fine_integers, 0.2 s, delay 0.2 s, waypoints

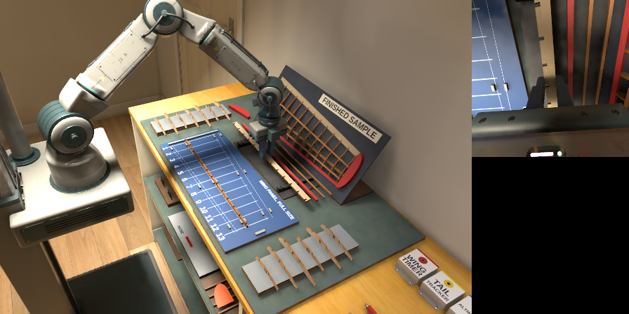R 607 -124 60, 0 0 -100, 100 1 0, 17. Base. Camera 66 -926 801, 37 69 -62, 89 -46 2
60686,-12371,5981,22132,22262,-5,1714,0,0,0

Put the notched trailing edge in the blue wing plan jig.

57561,-12150,6871,22175,22233,-7,12,0,0,7
